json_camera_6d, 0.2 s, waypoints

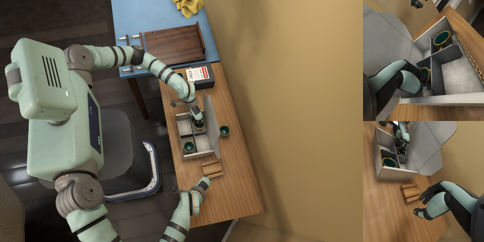R 85 270 960, 0 35 94, 69 -67 25, 21, tips 13 22 104, 18 56 105, 3 56 105. L 72 -3 1152, 0 35 94, -65 -71 27, 0, tips 13 -33 104, 17 -44 105, 4 -45 105. Base. Camera 1127, 0 -35 -94
{"right": {"position": [0.085, 0.270, 0.960], "rotation": [-0.720, -0.652, 0.239, 0.694, -0.674, 0.252], "gripper": 0.021, "thumb": [0.013, 0.022, 0.104], "index": [0.018, 0.056, 0.105], "middle": [0.003, 0.056, 0.105]}, "left": {"position": [0.072, -0.003, 1.152], "rotation": [-0.756, 0.612, -0.232, -0.655, -0.707, 0.266], "gripper": 0.000, "thumb": [0.013, -0.033, 0.104], "index": [0.017, -0.044, 0.105], "middle": [0.004, -0.045, 0.105]}, "base": [0.000, 0.000, 0.000]}

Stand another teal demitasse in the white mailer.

{"right": {"position": [0.085, 0.270, 0.960], "rotation": [-0.720, -0.652, 0.240, 0.694, -0.674, 0.252], "gripper": 0.021, "thumb": [0.013, 0.022, 0.104], "index": [0.018, 0.056, 0.105], "middle": [0.003, 0.057, 0.105]}, "left": {"position": [0.072, -0.003, 1.152], "rotation": [-0.756, 0.612, -0.232, -0.655, -0.707, 0.266], "gripper": 0.000, "thumb": [0.013, -0.039, 0.102], "index": [0.017, -0.040, 0.104], "middle": [0.004, -0.043, 0.103]}, "base": [0.000, 0.000, 0.000]}
